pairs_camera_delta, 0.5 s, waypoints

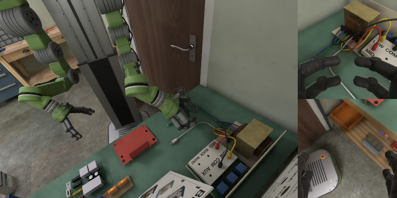R -323 125 714, 70 55 45, -14 73 -67, 126, tips 18 -74 147, 18 74 147, -18 74 147, -18 -74 147. L 172 74 547, 85 46 26, -18 71 -68, 20, tips 18 18 131, 18 -18 130, -18 -18 130, -18 18 131. Base. Camera 560, -19 -72 -67

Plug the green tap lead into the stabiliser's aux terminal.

R: position x=+0 y=+0 z=+0 | L: position x=-33 y=-14 z=+48 rotation rx=-2.2 ry=-32.1 rz=+1.6 grip=-1 index index_x=+0 index_y=+0 index_z=+0 middle middle_x=+0 middle_y=+0 middle_z=+0 ring ring_x=+0 ring_y=+1 ring_z=+0 | base forward=+0 left=+0 turn_left=+0.0
